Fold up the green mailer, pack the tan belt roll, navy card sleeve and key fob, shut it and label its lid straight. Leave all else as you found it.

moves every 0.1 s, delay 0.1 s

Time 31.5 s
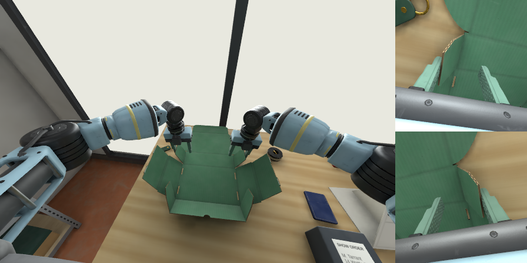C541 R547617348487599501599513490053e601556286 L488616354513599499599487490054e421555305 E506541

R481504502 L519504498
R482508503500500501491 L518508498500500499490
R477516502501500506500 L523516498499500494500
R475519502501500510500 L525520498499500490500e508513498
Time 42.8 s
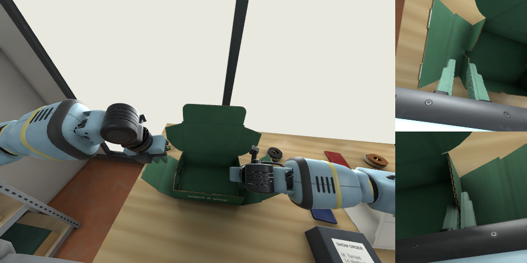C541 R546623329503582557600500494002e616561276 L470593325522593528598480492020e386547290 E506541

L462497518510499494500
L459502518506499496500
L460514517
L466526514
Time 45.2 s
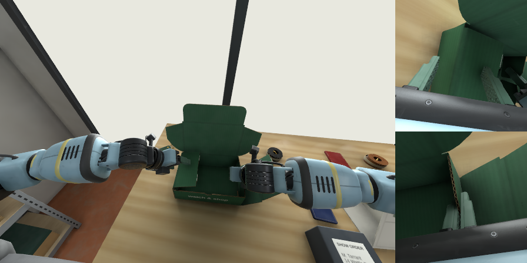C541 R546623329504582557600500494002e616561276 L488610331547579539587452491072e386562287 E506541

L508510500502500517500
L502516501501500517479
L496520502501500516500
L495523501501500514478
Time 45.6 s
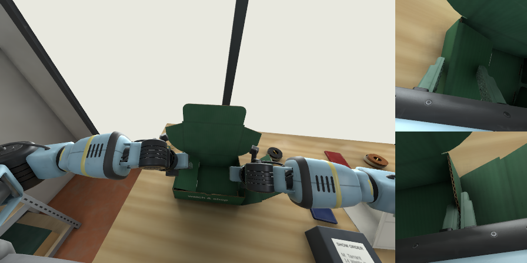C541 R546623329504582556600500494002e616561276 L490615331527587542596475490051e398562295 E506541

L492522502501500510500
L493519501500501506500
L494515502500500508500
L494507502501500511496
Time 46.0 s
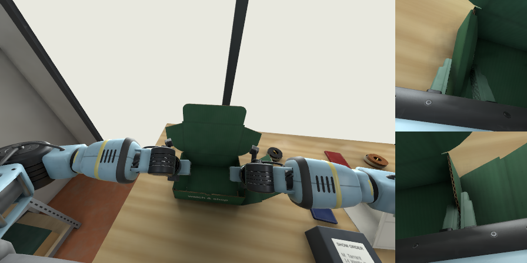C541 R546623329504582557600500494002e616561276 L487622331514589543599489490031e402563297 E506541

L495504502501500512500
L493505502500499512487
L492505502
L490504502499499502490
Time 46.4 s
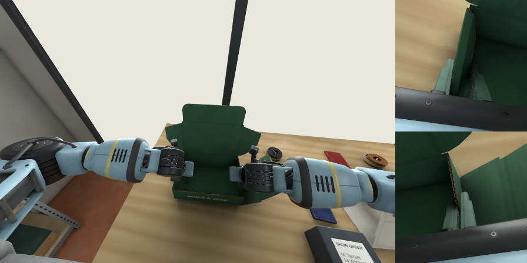C541 R546623329503582557600500494002e616561276 L486622331504589545599501489023e408562300 E506541

L490503502499499501490
L491502502499499501490
L493502502499499502492
L495503502500499503493
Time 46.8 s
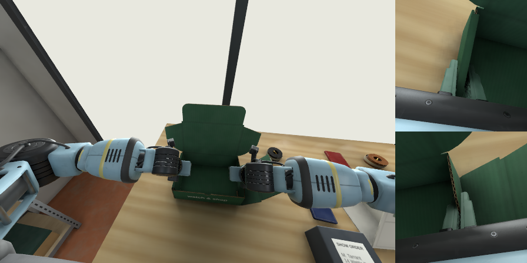C541 R546623329503583556600500494002e616561276 L485622331507590544599498489012e405562299 E506541

L496503502500499503494
L497503501500500501495
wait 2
L497506501499500501507
L497510501
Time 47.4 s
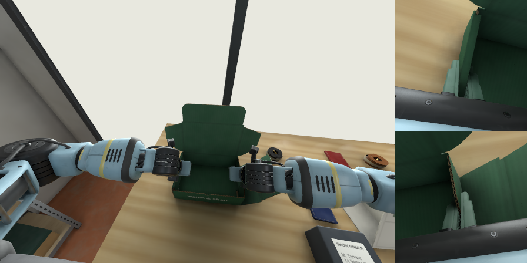C541 R546623329503583556600500494002e616561276 L484622331505590544599499489009e405562299 E506541

L497514501
L496516501499499501507
L496517502
L496515502
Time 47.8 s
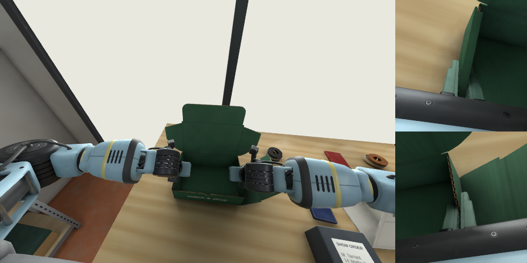C541 R546623329503583556600500494002e616561276 L484625331505590544599499489010e406564299 E506541

L496514502
hold
hold
R501504500499501500510 L497509503502500500490
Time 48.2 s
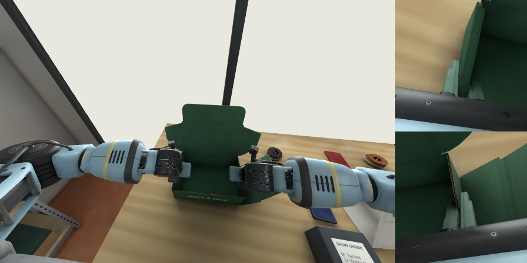C541 R546623329503582556600500494002e616561276 L484626331505591542599499489009e406564299 E506541

R500499500499501500518 L497506504
R499496500 L498504504
R499491500 L499501504
R499476500500500501500e503484501
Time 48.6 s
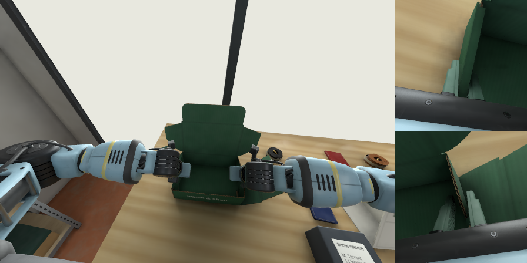C541 R546622329503583556600500494020e616560276 L484625331505591542599499489009e405564298 E506541

R500460500499500502500
R504453498498501506500 L499501502
R510454495496501509500
R519459491495501511500
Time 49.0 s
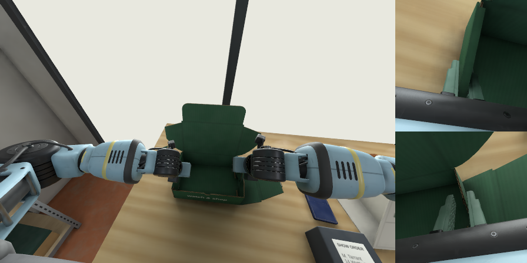C541 R547608328500584555600504493020e619552274 L484625331505590543599499489009e406563298 E506541

R529467489495501512500
R537478489495501512500
R543487490496500511500
R547495492497500507500
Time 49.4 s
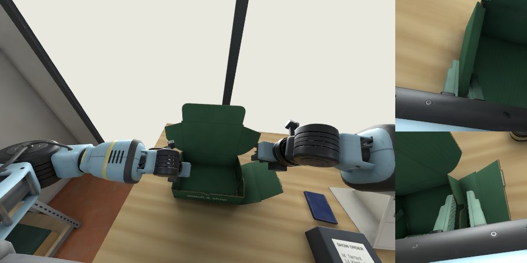C541 R558593324486586549597521490020e633546260 L484625331505590543599499489009e405564298 E506541

R548502494498500503500
R541515495499500501500
R532527497
R516539499e503507490
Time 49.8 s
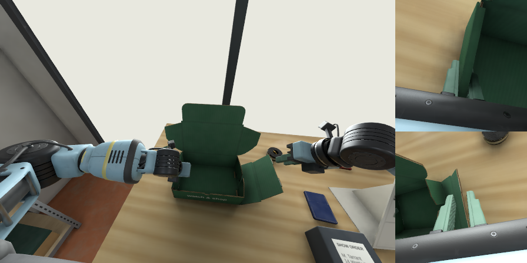C541 R579595321480587546596528490020e643547239 L484625331505590543599500489009e405564298 E506541

R498541501500500501514
R480520502501500505500
R468494503501500509523
R461484504501500510500
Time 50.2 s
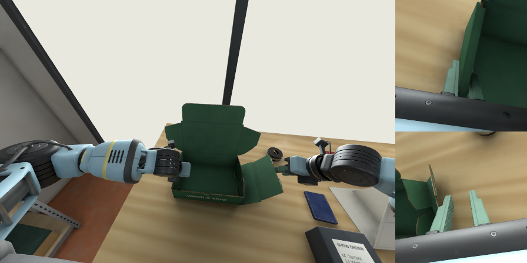C541 R578607321477586546595531490033e643549240 L484625331505590542599500489009e405563298 E506541

R459490505501500508508
R459501505500500505500
R459512504500500502508
R463513505501500502500e484509527
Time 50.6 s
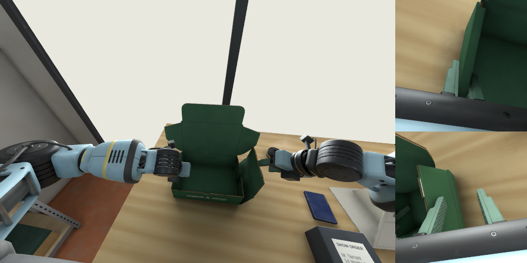C541 R559604323467582547590542490057e637553252 L484625331505591542599500489009e405563298 E506541

R468514503501500505510
R474513503501500510500
R479510502501499514500
R487505501501499511500
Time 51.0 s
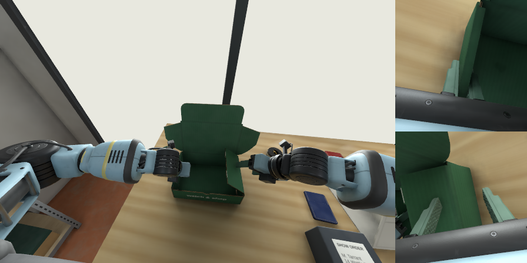C541 R546609324459577549585551490068e634558257 L484626331505591542599500490009e405563298 E506541

hold
hold
hold
R494504501499500493500
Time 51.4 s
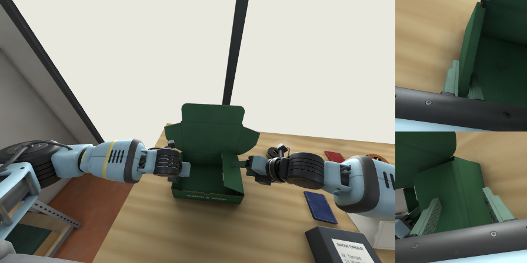C541 R544610325454574549582557491068e634559256 L484626331505591542599500489009e405563298 E506541

R488506501498500487503
R485505502498500485500
R487506502498500484495
R493510501498500483500
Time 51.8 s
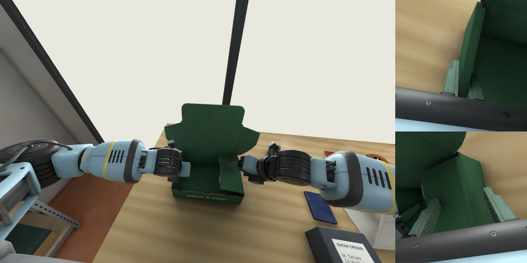C541 R540611325467581547590543490070e625559267 L484626331505591542599500489009e405563298 E506541

R500515500498500484485
R504520500499500484500
R504523499498500486478
R507522500498500490500
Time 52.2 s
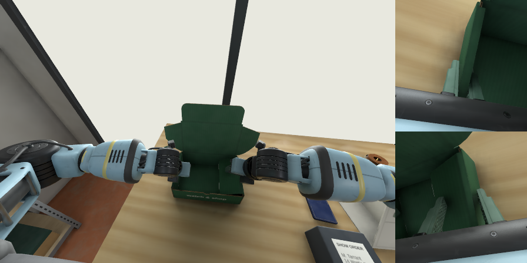C541 R539616325485587546597522489051e619559273 L484626331504591542599500489009e405563298 E506541

R507519499499499494491
R506515499499500493500
R505508500498500490497
R504503500498500488500 L500501501502500500500
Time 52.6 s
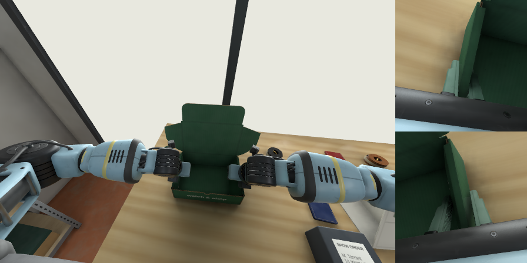C541 R542624325499590544599507489027e614560277 L484626331505591542599500489009e405563298 E506541

R506503500498500488488 L500501501
R507503500499501494500
R509503499499501498490
R508501500499501500490
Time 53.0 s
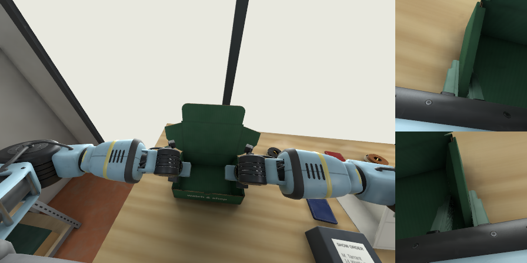C541 R543623325506590544599498490024e612560279 L484626331505591542599500489009e406564299 E506541

R507501500500501500490
R505501500500501499490
R504501500499500498492
R503501500499500498500
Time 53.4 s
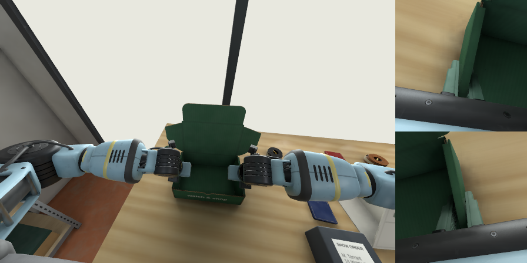C541 R544623324503590544599502489014e615560277 L484626331505591542599499489009e406564298 E506541

R502501500499500498494
R501501500500501499495
R501501500500500500495
hold
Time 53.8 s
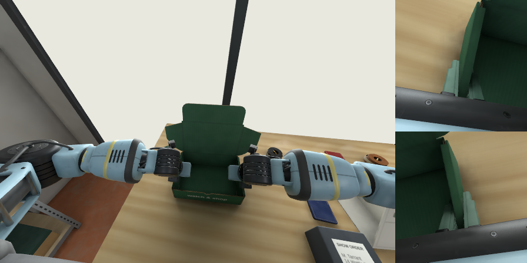C541 R545623324505590544599500489009e614559277 L484626331505591542599500489009e406564298 E506541

hold
R501505501500500500507
R501509500
R501512500
R502515500499501500507
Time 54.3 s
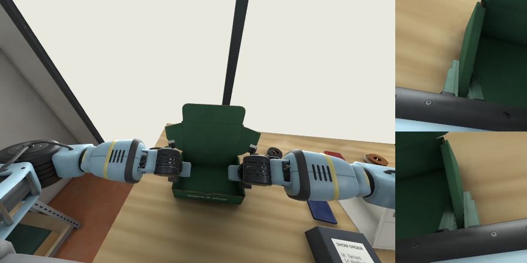C541 R545624325505590544599500490009e614560277 L484626331505591542599499489009e406564299 E506541

R502516500e499504500
R502515501
hold
hold
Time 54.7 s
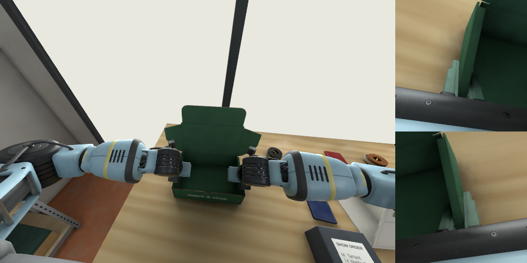C541 R545626325504590542599500490009e614560278 L484626331505591542599500489009e406564299 E506541

R503512502
hold
E498501
E482504
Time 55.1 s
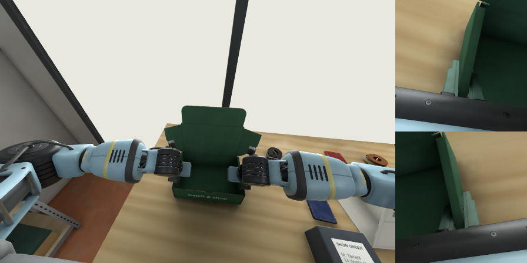C541 R545626325504591542599500490009e614560278 L484626331505591542599499489009e406564299 E506541

E454511
E429517
E420519
E436515
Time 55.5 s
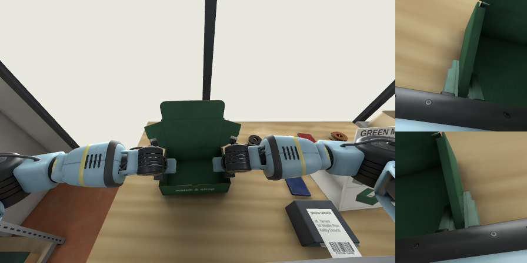C544 R526625331496591542600500509009e602559299 L465625327497591542600499509009e394563279 E495543

hold
hold
hold
hold
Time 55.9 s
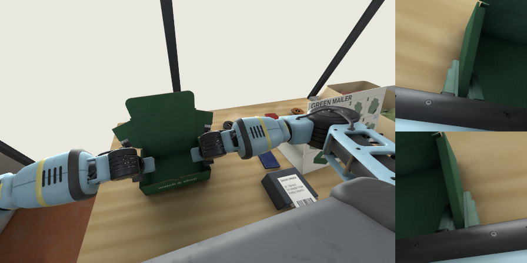C546 R508624334489591540596500526009e589558316 L449624319490591541597499526009e388562260 E485546

hold
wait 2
R502509503502501500515 L498500501502500501515
R502506503502501500521 L498500501502500501521
R501503503 L499500501
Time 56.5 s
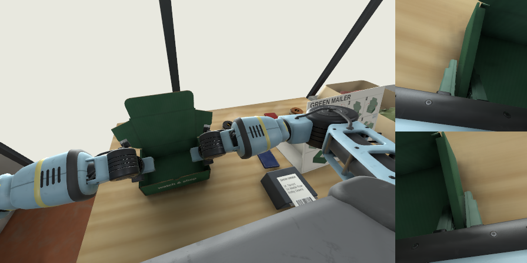C546 R508625334489591540596500526020e589558316 L449624319489590541596500526023e387562260 E485546

R501500503503500501500 L499500501
R501498503 L500498501
R501494501 L500494500
R502478492 L502478492
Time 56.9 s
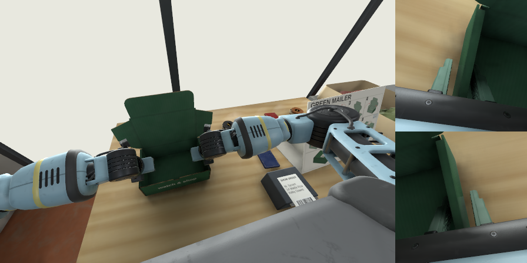C546 R508624334489590541597499526030e589558315 L449623319489590542596500526030e387562259 E485546

R504459483501501501500 L504462484e494479500
R505453480500503501503 L505454481
R505457482498506501510 L504454482
R507465489496512502500 L499454486
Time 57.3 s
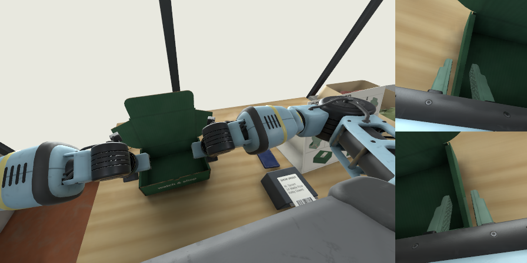C546 R510607328489590542597501523039e592552316 L450607312489590543597500526030e385554260 E485546

R511472496495516502508 L492454490
R520484500494518503500 L485456490
R528495503495518503507e522495492 L480458489
R532501505495518503500 L476459488
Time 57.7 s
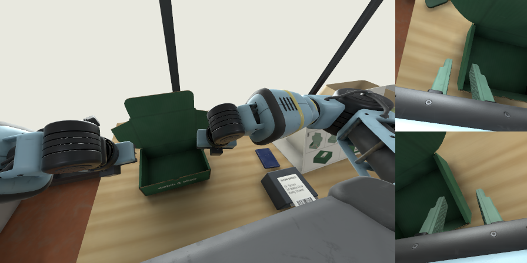C546 R517597326495593537600506499054e595546315 L446587307489590543597500526030e381544256 E485546

R532502507495518503507 L475459488
R530501511494518503500 L475460487
R528498516494517503508 L477462488
R525496519495517502500 L485476493
